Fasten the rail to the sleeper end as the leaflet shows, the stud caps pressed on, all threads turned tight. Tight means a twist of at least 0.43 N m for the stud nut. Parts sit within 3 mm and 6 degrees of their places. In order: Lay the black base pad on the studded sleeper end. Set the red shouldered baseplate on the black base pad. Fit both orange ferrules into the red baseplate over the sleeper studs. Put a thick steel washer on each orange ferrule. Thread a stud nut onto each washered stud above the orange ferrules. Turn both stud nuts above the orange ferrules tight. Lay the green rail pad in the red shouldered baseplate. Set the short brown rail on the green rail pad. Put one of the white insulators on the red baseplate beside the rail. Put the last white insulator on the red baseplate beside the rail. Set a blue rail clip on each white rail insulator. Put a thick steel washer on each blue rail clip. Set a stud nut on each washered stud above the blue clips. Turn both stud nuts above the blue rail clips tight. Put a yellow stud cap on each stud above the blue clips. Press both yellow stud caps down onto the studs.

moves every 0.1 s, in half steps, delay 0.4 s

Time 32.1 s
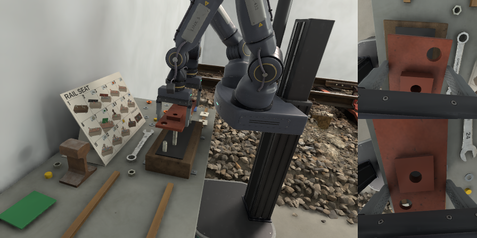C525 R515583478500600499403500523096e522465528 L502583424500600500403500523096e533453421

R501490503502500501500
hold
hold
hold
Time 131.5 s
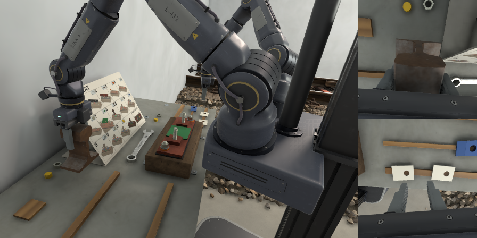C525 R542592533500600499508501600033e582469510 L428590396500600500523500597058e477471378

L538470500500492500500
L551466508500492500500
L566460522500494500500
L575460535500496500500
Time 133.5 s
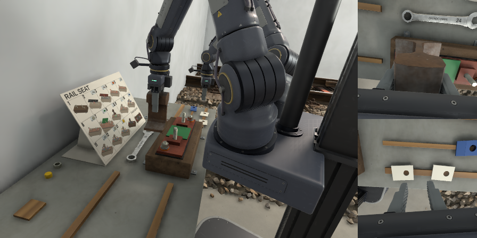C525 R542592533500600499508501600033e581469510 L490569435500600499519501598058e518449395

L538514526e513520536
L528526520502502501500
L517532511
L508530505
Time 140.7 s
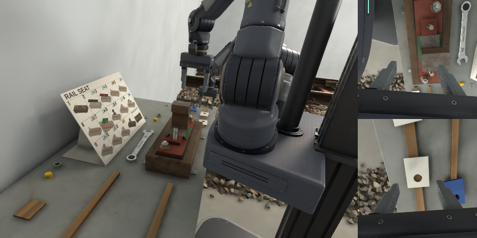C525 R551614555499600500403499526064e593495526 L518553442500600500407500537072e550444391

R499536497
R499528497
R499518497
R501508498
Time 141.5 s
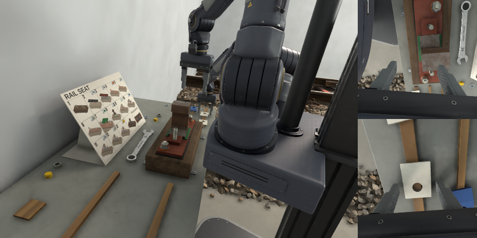C525 R551624554500600499403500526064e590503528 L518553442500600500407500538072e550444391

R499496497500500500460
R499498497500500500460
R501498498500500500460
R501498498502500501490
R501498498502500501490
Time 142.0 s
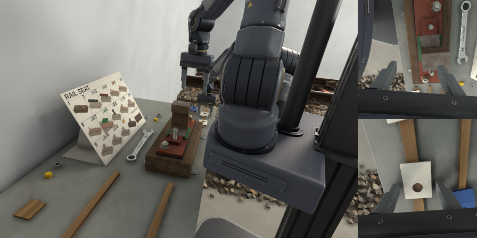C525 R551624554501600500403501526052e590503528 L518553442500600500407500538072e550444391

R499498497500500500490
hold
hold
R501498498
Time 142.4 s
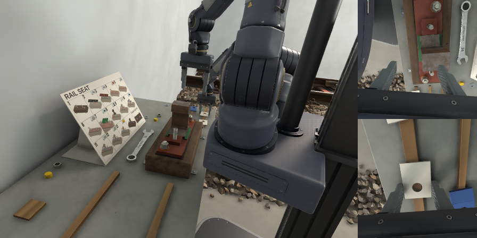C525 R551624554500600500403500526047e590503528 L518553442500600500407500538072e550444391

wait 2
R501484498 L493484496
R499468497 L480470495500498500500
R499452494500502500500 L451466488499494502500
R497444486500508500500 L422472482497490501500
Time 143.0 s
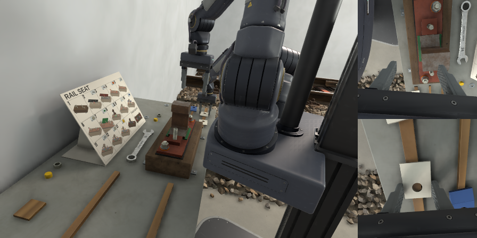C525 R551624554500600500403500526047e590503528 L518553442500600500407500538072e550444391

R488432467500522500500 L399482480496488502500
R478422444500538500500 L385490476494486501500
R469424417500558500500e480418460 L381494475494486501500
R463432397499572502500e466420453 L381496475494486501500
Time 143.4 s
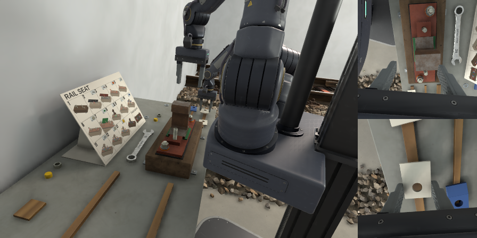C525 R550616554500600500404500528047e591496526 L509547440500600499406500534072e547443389

R459440385500580500500e454424445 L381496475496486502500
R457446384498584499500e447430441 L381496475496486502500
R456448381498586499500e447436437 L383496477496486502500
R456448381500584500500 L383496477494488501500
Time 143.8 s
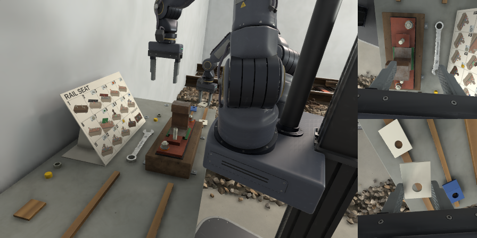C525 R544600538500600500422500563047e587478518 L484546436499600495403501524072e535446396

R456446378500586500500 L381498475494488501500
R458446382497586501500 L386500479496486502500
R457446379497586501500 L399510480496488502500
R457448379500586500500 L421520484496490502500
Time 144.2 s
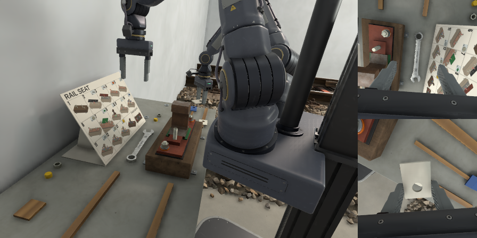C525 R535589513500600501473499596047e576464504 L458545431499600491401501514072e520452403

R456448381500586500500 L451526488
R456446381499586502500 L477524495499498502500
R456446381497584501500 L494514499
R457448379498584499500
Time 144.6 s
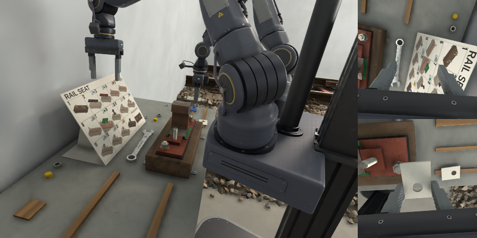C525 R526578488500600500534500594047e569454486 L437547427500599487400501506072e505461407

R456448381500586500500
R456448381499586502500
R457456384499582502500
R462472391500578500500
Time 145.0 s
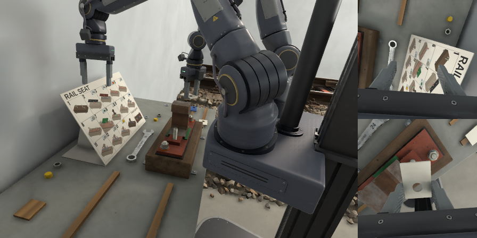C525 R517567463500600500582500557047e565447469 L434551427500599487400500505072e503464409

R469506413500564500500
R478538437499546502500
R490548468499524502500
R497540489499510502500
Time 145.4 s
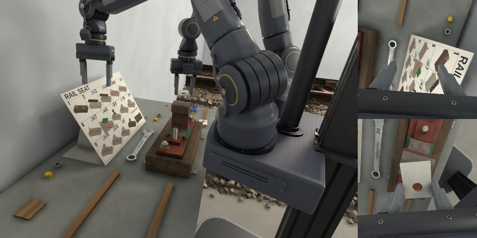C525 R507558439500600501600500500047e562445451 L434551427499599487400500505072e503464409

R501522498
hold
hold
hold
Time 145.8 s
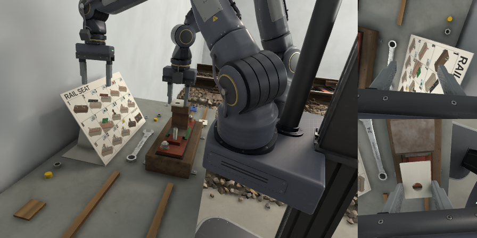C525 R504567430500600500598500478047e555449442 L433551426499599487400500505072e503464409

hold
L503498502
R503500502
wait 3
R503518499
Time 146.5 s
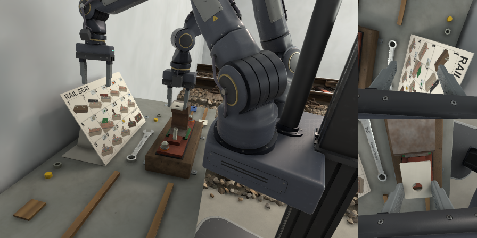C525 R504568430500600500598500478047e554449442 L434551427499599487400500505072e503464409

R503540499
R503562499
R501572498
R503570499
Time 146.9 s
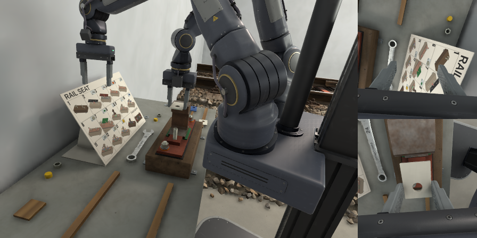C525 R504568431500600500598500478047e553450442 L434551427499599487400500505072e503464409

R503558499
R503540499
R503528499
R503526499
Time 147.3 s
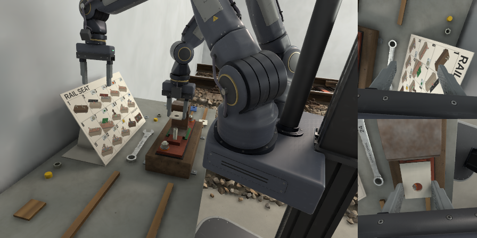C525 R504582430500600500598500478047e543457439 L434551427499599487400500505072e503464409

R502532501
R500540500
R501542498
R503534499
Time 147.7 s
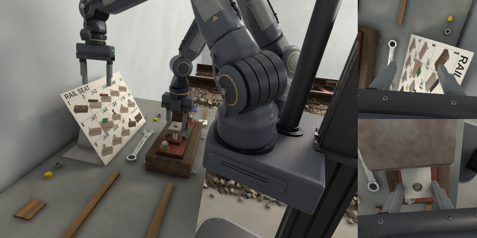C525 R504590430500600500598500478047e538462438 L434551427499599487400500505072e503464409

R502524501e481520507
R502512501e489512510
Re497504505
hold
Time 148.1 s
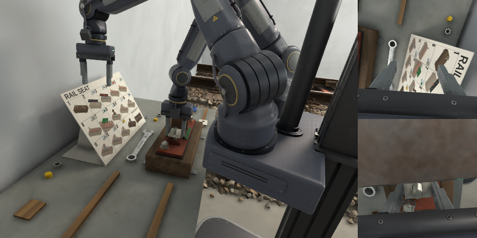C525 R504599430500600500598500478047e533468436 L434551427499599487400500505072e503464409

hold
R503500499500498500511
hold
R503500499500500500500
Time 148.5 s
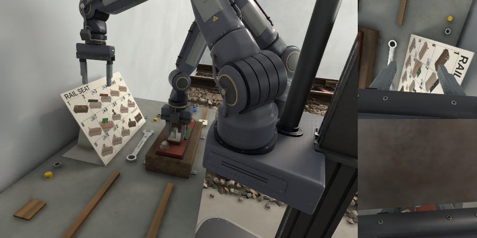C525 R504601430500600500598500478047e532469437 L434551427499599487400500505072e503464409

hold
hold
hold
R500486500
R503464499
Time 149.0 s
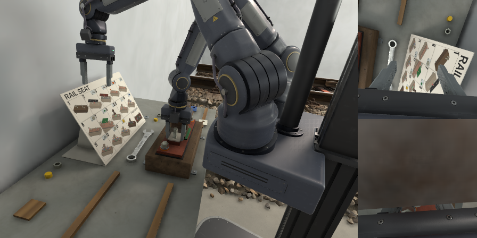C525 R504601430500600500598500478058e532469437 L434551427499599487400500505072e503464409

R503436499500500500506
R503410499
R506390509500492500500
R515382526500478500500
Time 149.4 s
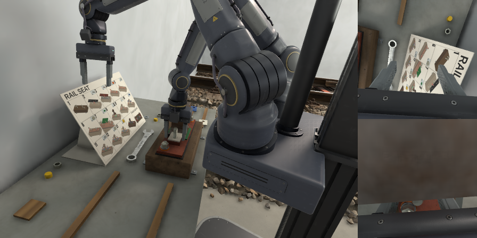C525 R504598430500600500598500478058e533467438 L434551427499599487400500505072e503464409

R526396549500456500500
R538424575500432500500
R549458592501416498500
R551482595501412498500
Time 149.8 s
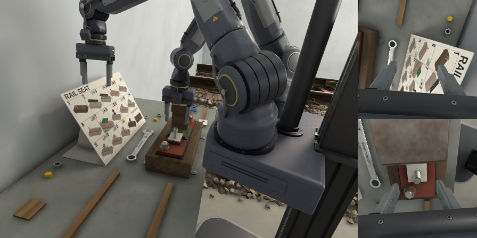C525 R505577432500600500599500485064e548453444 L434551427499599487400500505072e503464409

R550494594500412500500
R550500594500410500500
R550504594502410501500
R548512593503408499500
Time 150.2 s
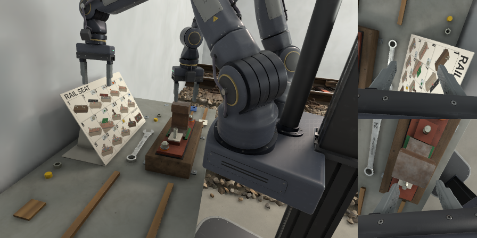C525 R514566450500600500592500540064e563447462 L434551427499599487400500505072e503464409

R545524591501408498500
R539536588500410500500
R536546586500412500500
R538556587502410501500
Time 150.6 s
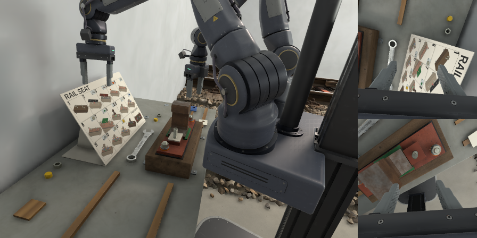C525 R524567470500600500548500588064e573447477 L434551427499599487400500505072e503464409

R535560583502410501500
R534562582503410499500
R534562582503410499500
R533564584500410500500
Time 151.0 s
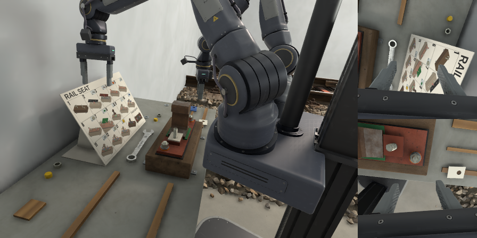C525 R532577489500600499485501599064e576453489 L434551427499599487400500505072e503464409

R534566582500412500500
R533572579502412501500
R529574567502424501500
R523576554502440501500
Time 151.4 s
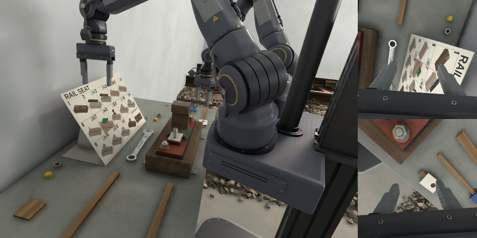C525 R539590507500600500428501569064e578463504 L434551427499599487400500505072e503464409

R514566535502462501500
R507550516502480501500
R504530505
R503512499501498498500
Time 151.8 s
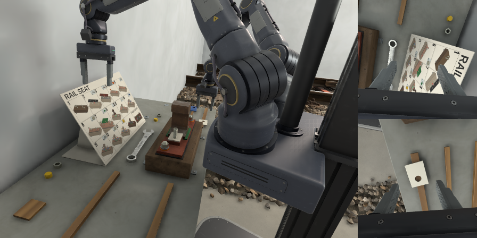C525 R545606522500600499402500522064e581478517 L434551427499599487400500505072e503464409

hold
hold
hold
hold
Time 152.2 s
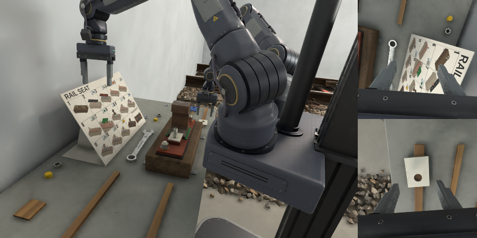C525 R546614524500600500401500513064e580485520 L434551427499599487400500505072e503464409

R499498497
hold
R499498497
R499498497
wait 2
R499512497
R499528497
R499538497499502502500
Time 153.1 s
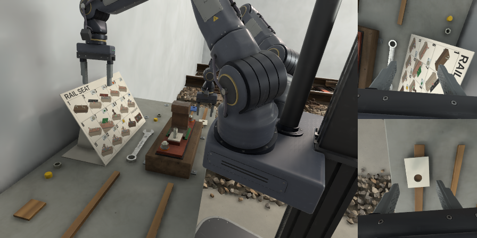C525 R545614524500600500401500513064e579484520 L434551427499599487400500505072e503464409

R501536498
R501530498e489528510
R499518497e490522505
R499510497e493512503
